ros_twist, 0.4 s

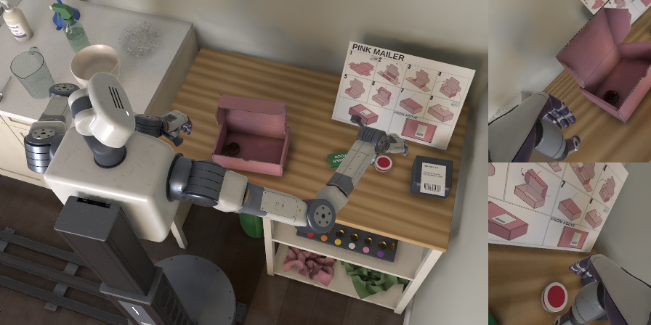R 519 -677 869, 0 1 -100, 71 -71 -1, 96, tips 15 -9 124, 21 102 125, 4 102 125, -13 103 122, -28 100 105. L 389 -6 963, 10 -3 -99, -95 31 -10, 21, tips 15 -29 124, 21 -65 125, 4 -65 126, -13 -65 121, -28 -68 109. Base. Camera -503 -559 2399, 49 19 -85, 26 -96 -7

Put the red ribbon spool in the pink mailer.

right_twist: {linear: {x: -0.001, y: -0.001, z: -0.041}, angular: {x: 0.00, y: 0.01, z: -0.02}}
right_gripper: {position: 0.095}
right_thumb: {thumb_x: 0.000, thumb_y: 0.000, thumb_z: 0.000}
right_index: {index_x: 0.000, index_y: 0.000, index_z: 0.000}
right_middle: {middle_x: 0.000, middle_y: 0.000, middle_z: 0.000}
right_ring: {ring_x: 0.000, ring_y: 0.000, ring_z: 0.000}
right_little: {little_x: 0.000, little_y: 0.000, little_z: 0.000}
left_twist: {linear: {x: 0.000, y: 0.000, z: 0.000}, angular: {x: 0.00, y: 0.00, z: 0.00}}
left_gripper: {position: 0.021}
left_thumb: {thumb_x: 0.000, thumb_y: 0.000, thumb_z: 0.000}
left_index: {index_x: 0.000, index_y: 0.000, index_z: 0.000}
left_middle: {middle_x: 0.000, middle_y: 0.000, middle_z: 0.000}
left_ring: {ring_x: 0.000, ring_y: 0.000, ring_z: 0.000}
left_little: {little_x: 0.000, little_y: 0.000, little_z: 0.000}
cmd_vel: {linear: {x: 0.000, y: 0.000}, angular: {z: 0.000}}
